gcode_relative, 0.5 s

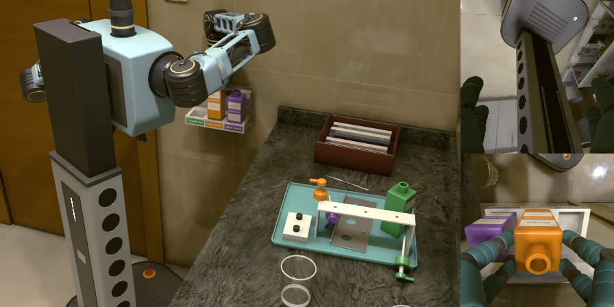R 446 78 954, 0 0 -100, -48 88 0, 45, tips 19 -30 131, 19 32 131, -19 32 131, -19 -30 131. L 156 229 790, -41 -39 -82, 54 -83 13, 112, tips 19 66 131, 19 -66 131, -19 -66 131, -19 66 131. Base. Camera -650 -1152 1644, 59 63 -51, 73 -68 1

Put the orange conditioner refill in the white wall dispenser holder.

T1 G91 G1 X5.3 Y1.5 Z-6.3 A0.0 B0.0 C0.0 S30.7
